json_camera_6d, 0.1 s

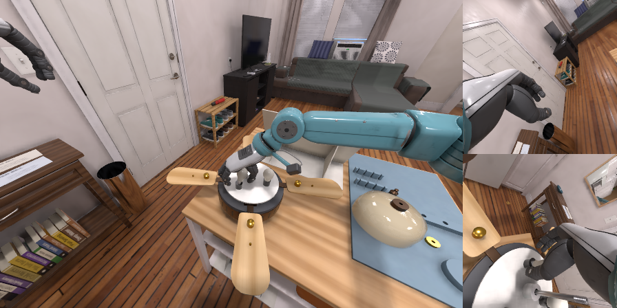R 24 81 474, 1 66 75, -100 5 -3, 50, tips 15 14 125, 21 79 126, 4 80 125. L -388 -149 309, -1 51 86, 5 86 -51, 26, tips 15 -26 124, 21 -68 125, 5 -68 125. Base. Head 0 39. Camera 545, 0 -78 -63
{"right": {"position": [0.024, 0.081, 0.474], "rotation": [0.057, 0.751, -0.658, -0.998, 0.051, -0.029], "gripper": 0.050, "thumb": [0.015, 0.014, 0.125], "index": [0.021, 0.079, 0.126], "middle": [0.004, 0.080, 0.125]}, "left": {"position": [-0.388, -0.149, 0.309], "rotation": [0.999, -0.036, 0.035, 0.049, 0.857, -0.513], "gripper": 0.026, "thumb": [0.015, -0.026, 0.124], "index": [0.021, -0.068, 0.125], "middle": [0.005, -0.068, 0.125]}, "base": [0.000, 0.000, 0.000], "head": [0.000, 0.681]}

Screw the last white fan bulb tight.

{"right": {"position": [0.024, 0.079, 0.474], "rotation": [0.023, 0.746, -0.666, -1.000, 0.029, -0.002], "gripper": 0.050, "thumb": [0.015, 0.014, 0.125], "index": [0.021, 0.080, 0.126], "middle": [0.004, 0.080, 0.125]}, "left": {"position": [-0.388, -0.149, 0.309], "rotation": [0.999, -0.036, 0.035, 0.049, 0.857, -0.513], "gripper": 0.026, "thumb": [0.015, -0.026, 0.124], "index": [0.021, -0.068, 0.125], "middle": [0.005, -0.067, 0.125]}, "base": [0.000, 0.000, 0.000], "head": [-0.001, 0.682]}
